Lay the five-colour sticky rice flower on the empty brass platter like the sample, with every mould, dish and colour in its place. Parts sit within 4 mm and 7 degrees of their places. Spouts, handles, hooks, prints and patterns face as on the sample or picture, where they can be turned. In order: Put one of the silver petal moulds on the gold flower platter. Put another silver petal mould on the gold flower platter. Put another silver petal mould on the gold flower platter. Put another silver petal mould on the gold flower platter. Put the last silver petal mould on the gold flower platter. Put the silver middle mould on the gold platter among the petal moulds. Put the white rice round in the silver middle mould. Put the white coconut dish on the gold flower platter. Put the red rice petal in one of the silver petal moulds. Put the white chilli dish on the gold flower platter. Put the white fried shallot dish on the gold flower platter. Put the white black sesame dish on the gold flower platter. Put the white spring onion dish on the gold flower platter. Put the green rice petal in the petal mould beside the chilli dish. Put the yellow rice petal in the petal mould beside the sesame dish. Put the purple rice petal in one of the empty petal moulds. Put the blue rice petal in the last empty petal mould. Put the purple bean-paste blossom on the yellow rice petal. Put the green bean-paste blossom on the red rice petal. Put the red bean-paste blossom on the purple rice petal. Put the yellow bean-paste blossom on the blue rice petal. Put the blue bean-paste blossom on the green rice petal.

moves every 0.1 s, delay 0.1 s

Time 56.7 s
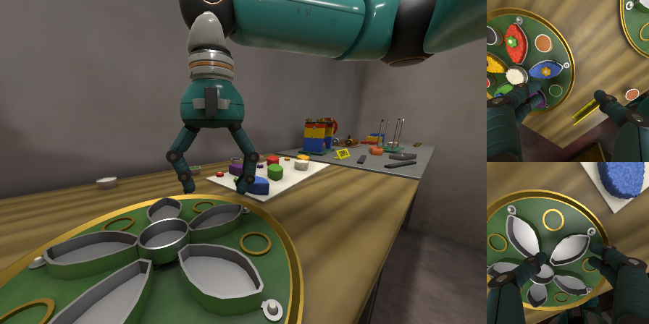C513 R493526318499600500599501513063t500459645i512540647m488539647e568468320 L399506255500600500598500482080t500549646i512452647m488452647e370446185

R541499550e538493492
R540498550500499500500e531494492
R540498550
R540499550
R540498551
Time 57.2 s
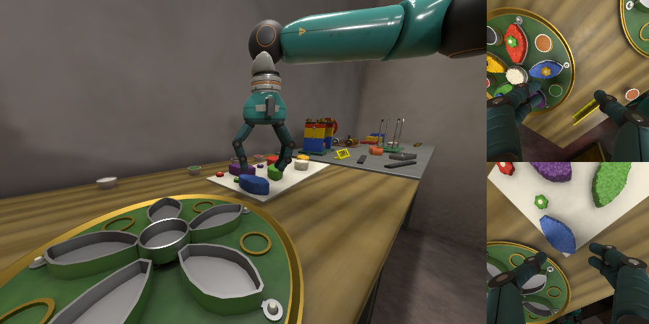C513 R515526345499600499599501514063t500459645i512540647m488539647e584466316 L399506255500600500598500482080t500549646i512452647m488452647e370446186

R541498551
R540499550500499500500
R540498550
R539499550501499500500
R538500549
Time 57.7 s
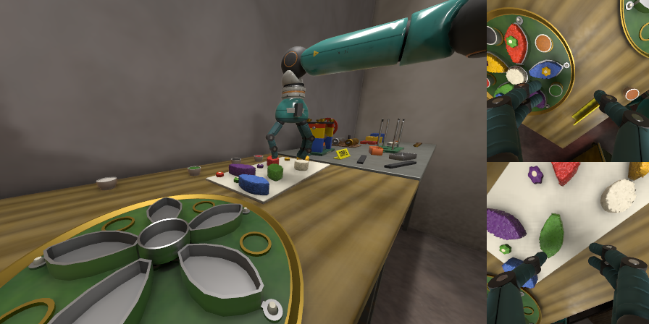C513 R537525372499600499599501515063t500459645i512540647m488539647e586467315 L399506255500600500598500482080t500549646i512452647m488452647e370446186

R535502545501499500500
R530504539
R520507526501499499500
R510509514
R503506506
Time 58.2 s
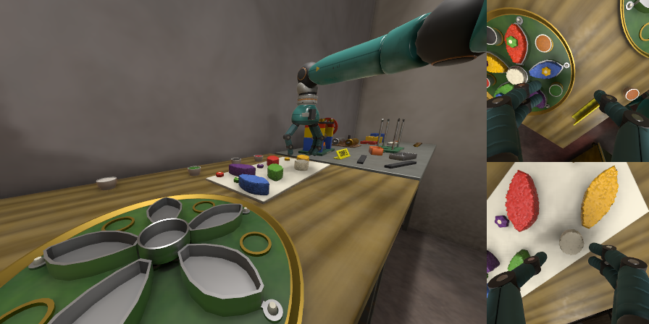C513 R551527388500600499599500517063t500459645i512540647m488539647e577469318 L399506255500600500598500482080t500549646i512452647m488452647e370446186

R501503502
hold
hold
hold
R500504501t500505500i500495500m500495500
R500509502
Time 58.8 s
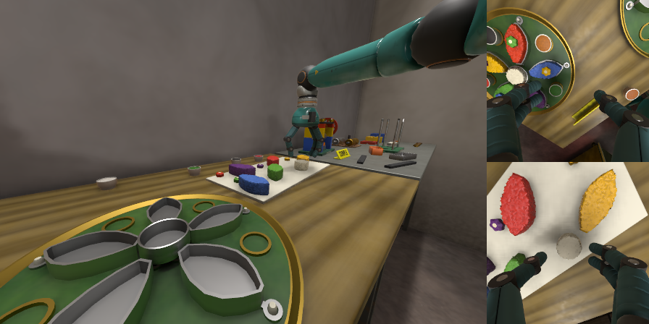C513 R552528389500600500599500517063t500459645i512540647m488539647e576470319 L399506255500600500598500482080t500549646i512452647m488452647e370446186

R500513502t500505500i500495500m500495500
R500514501t500505500i500495500m500495500
R500512500t500505500i500495500m500495500
R500508500t500505500i500495500m500495500
R500504500t500505500i500495500m500495500
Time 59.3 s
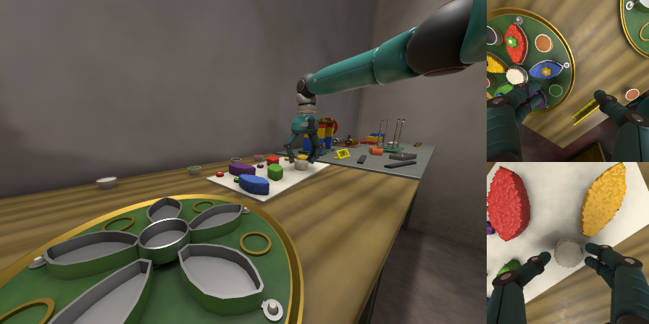C513 R552534390500600500599500517048t500467646i512533647m488532647e575473319 L399506255500600500598500482080t500549646i512452647m488452647e370446186

R500502500t500505500i500495500m500495500
Rt500505500i500495500m500495500
Rt500499500i500495500m500500499
Rt500503499i500498499m500498499
R500500500t500506498i500496499m500496499
R500499500i500497499
